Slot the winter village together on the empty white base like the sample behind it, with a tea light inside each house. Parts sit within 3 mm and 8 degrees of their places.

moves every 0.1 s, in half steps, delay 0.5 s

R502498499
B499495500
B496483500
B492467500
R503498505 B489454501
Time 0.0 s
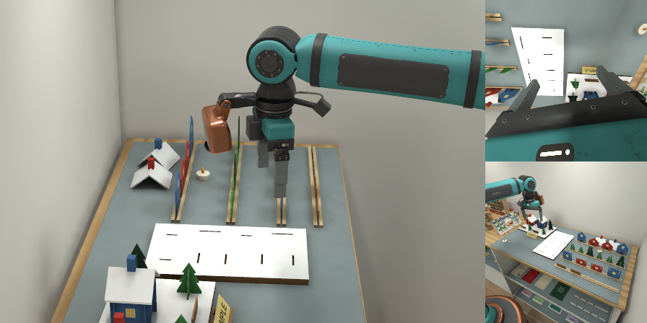C526 R513666567500600500521500402110

B488447501
B488447501
B489453500
B492465500
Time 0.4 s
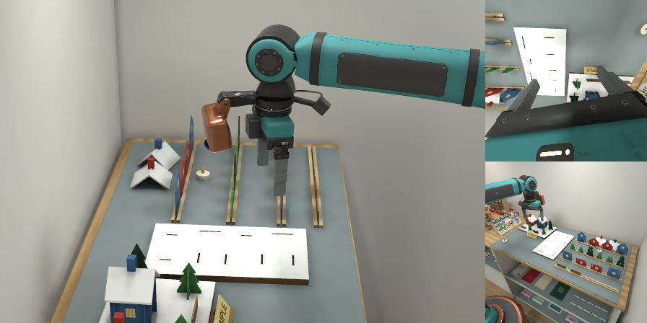C526 R513666573500600500521500402110

B496481500
hold
hold
hold
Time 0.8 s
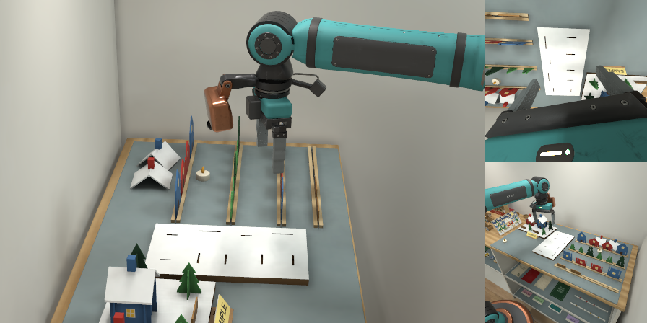C526 R513666596500600500522500402110

hold
hold
hold
R501494502500500500460
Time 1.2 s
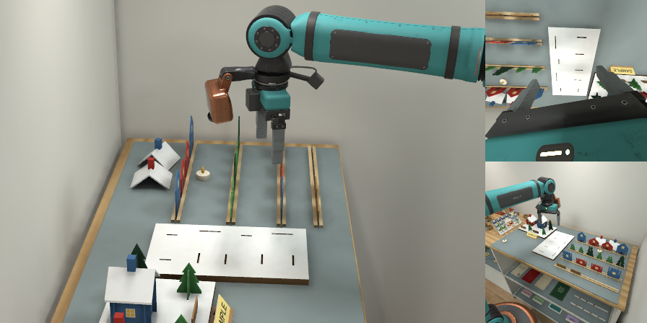C526 R513666600500600500522500402110

R497480514499500503460
R488468531499500506460
R476480560500500507475
R465508585500500507500
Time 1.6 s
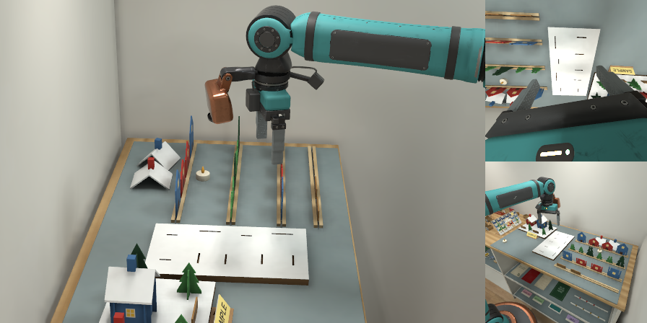C526 R513666600500600500522500402110

R459536601500500507500
R458550603498500508500
R460554602498500508500
R460554602498500508500
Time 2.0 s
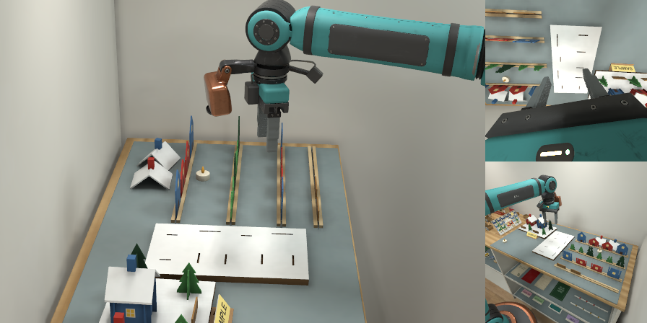C526 R511662605498600499522500402056

R458554603501500509500
R458556603501500509500
R459556601501500509500
R459554601500500507500
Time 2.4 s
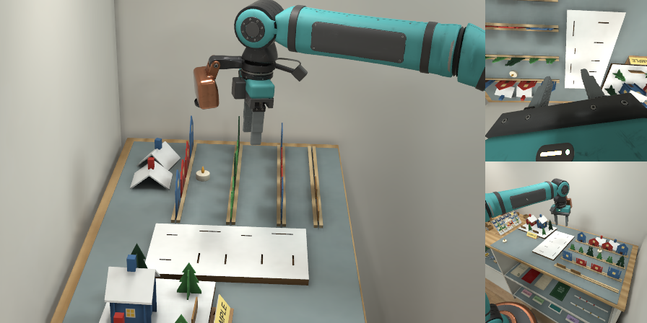C526 R503670623494600498522499402056

R460554602500500507500
R459554601500500507500
R459554601499500510500
R459556601
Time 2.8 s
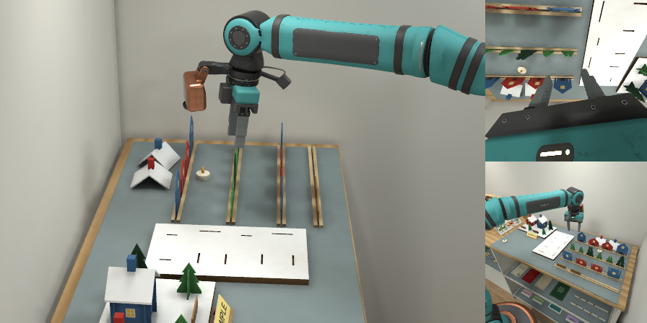C526 R495680641489599497522500402056

R460560600500500507500
R463562596500500507500
R468564578499500510500
R476562560499500510500
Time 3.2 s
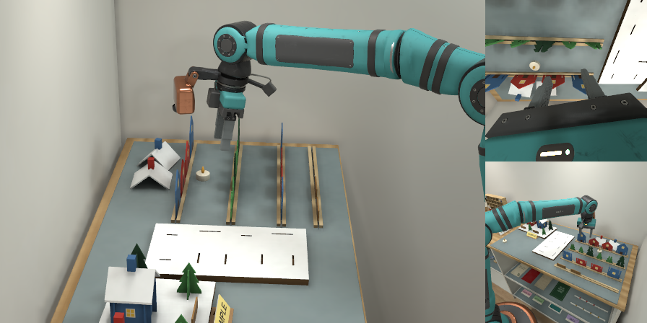C526 R487690659484599496522500402056

R486554534500500507500
R493546516501500506500
R498526504500500504500
R502510499
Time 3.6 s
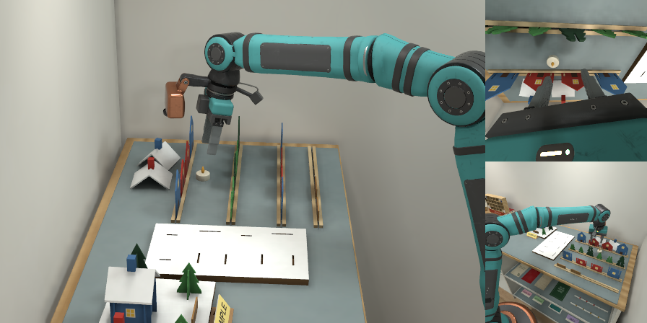C526 R480702676480598495522499402056

hold
hold
hold
hold
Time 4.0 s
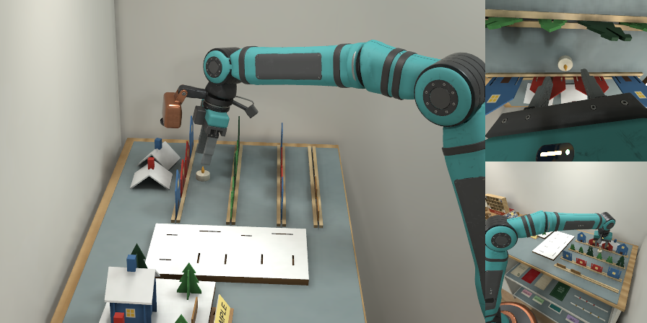C526 R477711681476597495522500402056

hold
R503494498
hold
R503494498
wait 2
R501516497500502500500
R501534497
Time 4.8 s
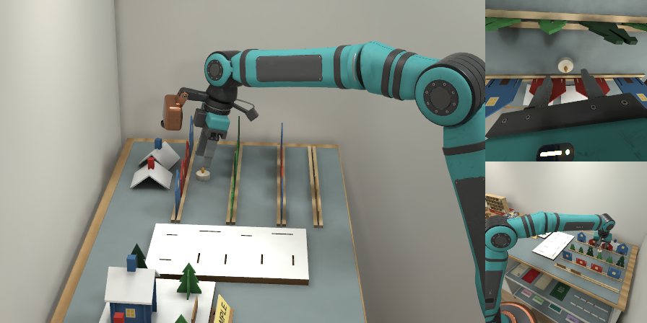C526 R478711681476597494522500402056

R501550497500502500500
R501546497
R502534499
R502518499
hold
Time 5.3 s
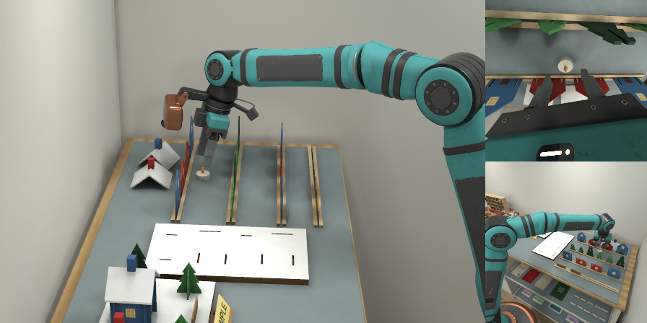C526 R478712680476597495521500402056

hold
hold
R502498499500502500472
hold
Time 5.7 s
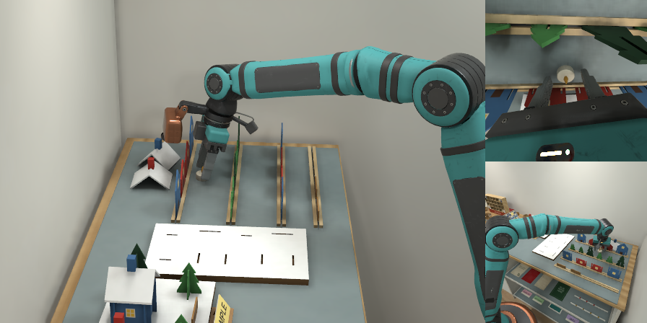C526 R477720680476597495521500402056

hold
hold
R502486499
R503466498
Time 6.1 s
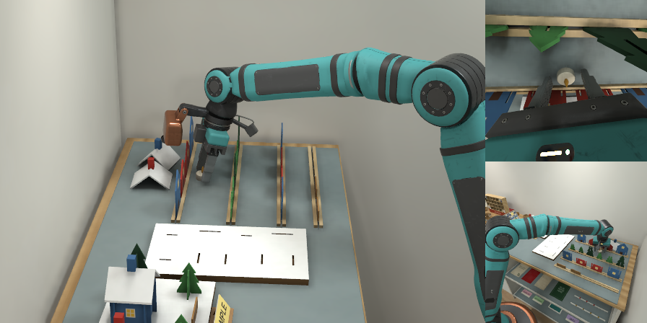C526 R477721680476597495520500402046

R504440483
R506422456501504502500
R508426425501506502500
R510446395500508500500
R512470378500508500500
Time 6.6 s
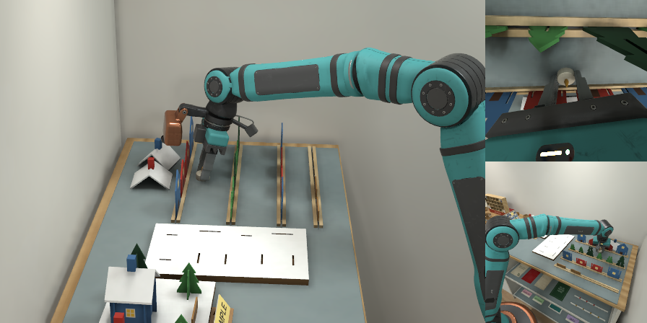C526 R477720680476597495520500402032

R511486369500508500500
R513492368500508500500
R513494368500508500500
R513496368498508501500
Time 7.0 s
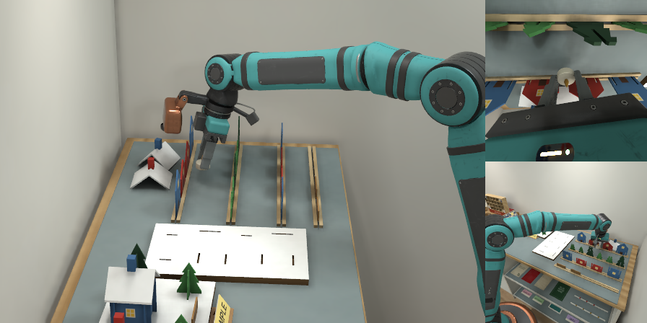C526 R478709672475597496517500402032

R513496368498508501500
R513496368498508501500
R513496368499510498500
R513496368500510500500
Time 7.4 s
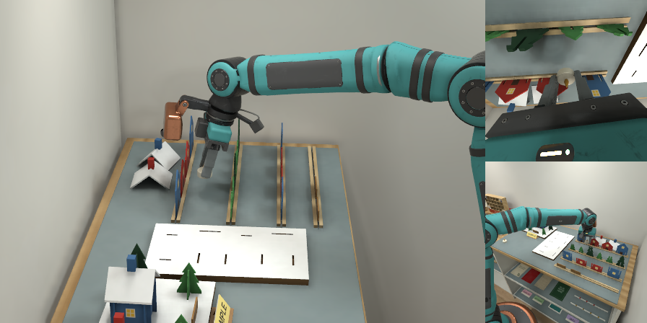C526 R480706650475597498512501401032

R513494368500508500500
R513496368498508501500
R513500368498508501500
R512512378498508501500
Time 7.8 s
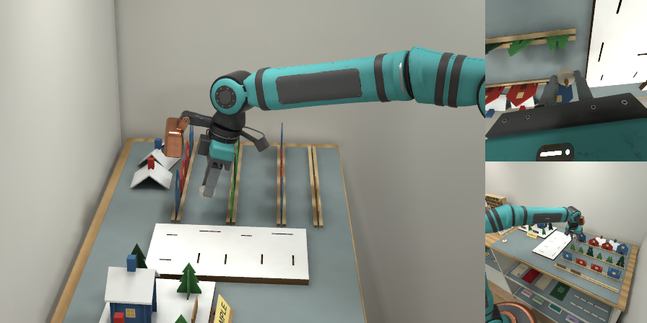C526 R482706627475597499507500400032

R511526397498508501500
R509538426497508499500
R505544459
R503536482500504500500
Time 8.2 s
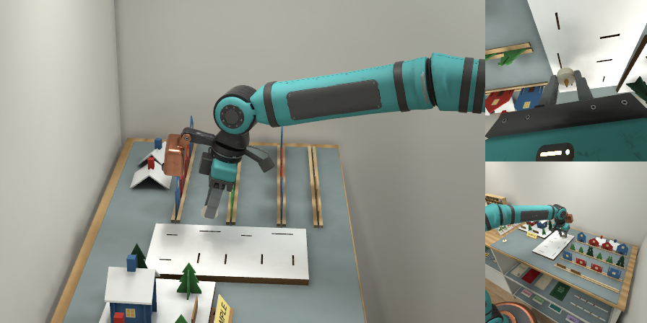C526 R484706604475597500502501400032

R502522496
hold
hold
hold
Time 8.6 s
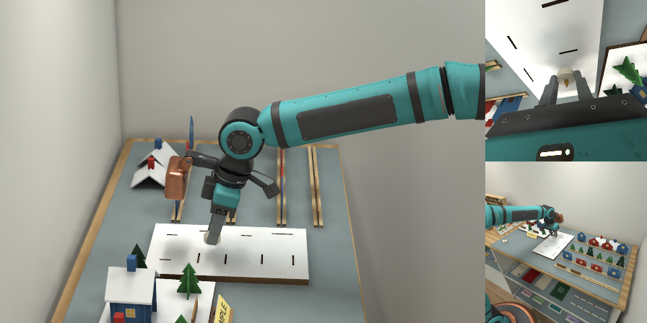C526 R486711587475597501497500400032

hold
hold
hold
R503498501
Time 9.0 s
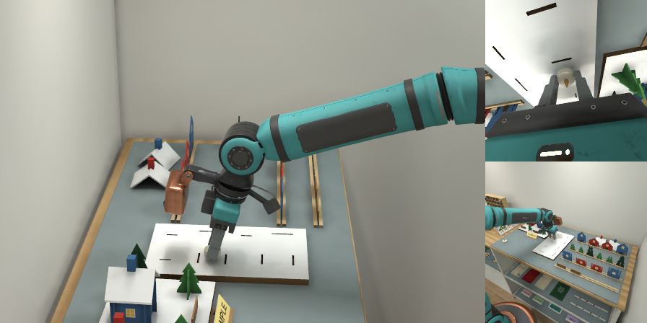C526 R486715586475597501495500400032

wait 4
R500500500500500496500
R498502501499500491500
R498506501
R500506500
R502506499
R503504498
hold
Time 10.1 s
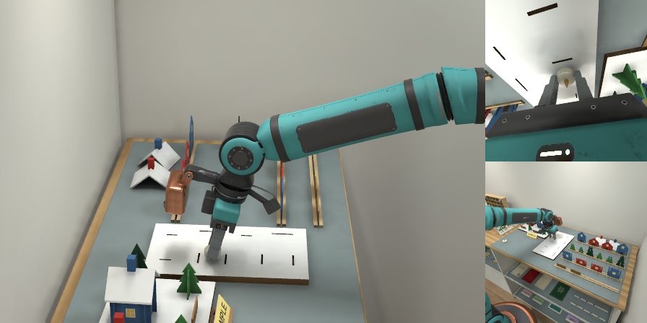C526 R486715586476597501495500400032

R502500499
hold
hold
R502498499500500500515
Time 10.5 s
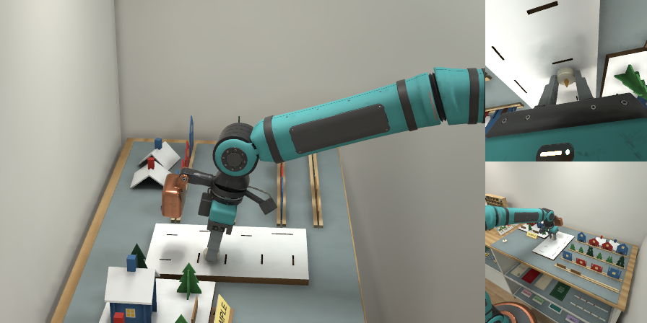C526 R486717586479598501495500400032

hold
hold
hold
R502478499
R502446499
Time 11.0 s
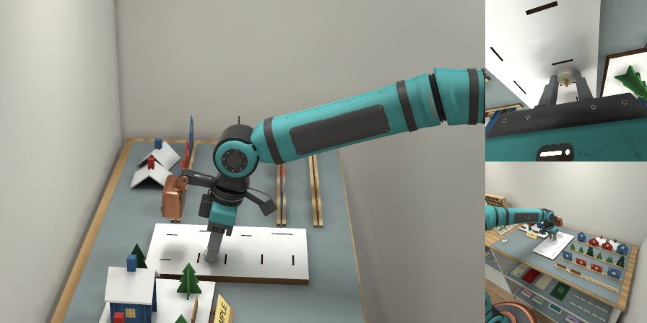C526 R486717586479598501495500400040

R509416485500504500500
R524408459500514496500
R539424426499522494500
R551452400500526493500
R559478386499526494509
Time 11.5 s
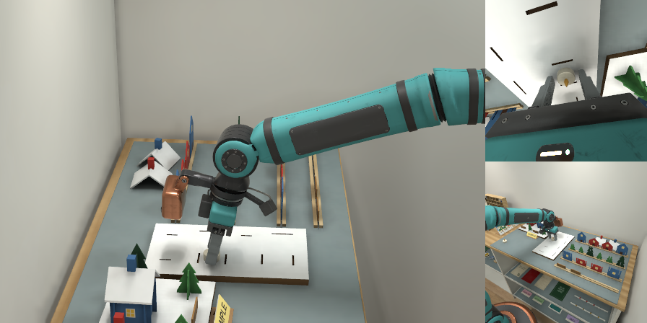C526 R486716586479598501495500400047

R562494380499526494500
R564500379498526492500
R563502377498526492500
R564502379496526493500
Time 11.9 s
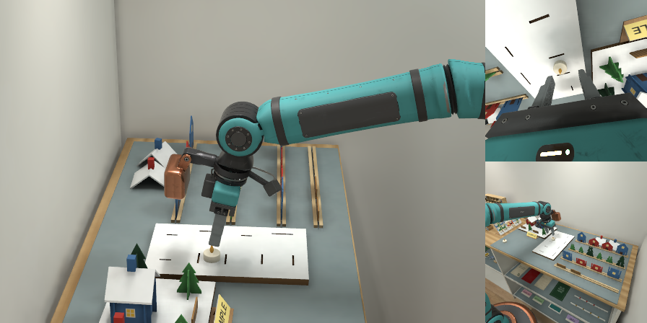C526 R490702578481598502487500401047

R563504377496526493500
R564504379496528493500
R563504377496528493500
R563504377496526493500
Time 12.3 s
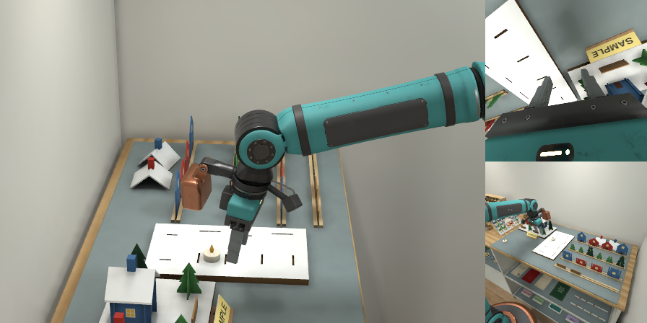C526 R500700558486599505471500404056

R563504377495526491500
R563504377493526493500
R561508378494526494500
R559516386494526494500
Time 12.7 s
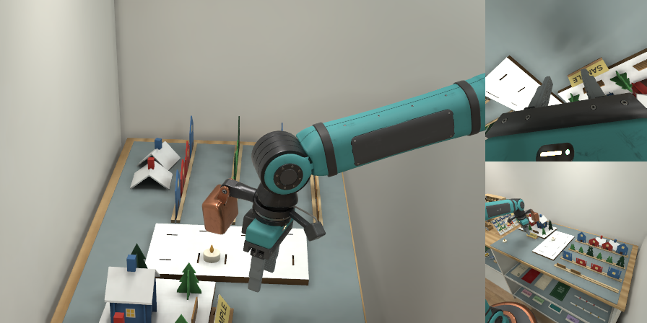C526 R512701536490599505456500410056

R551528400494526494500
R537538426494526494500
R522544456494524494500
R511538479495518496500
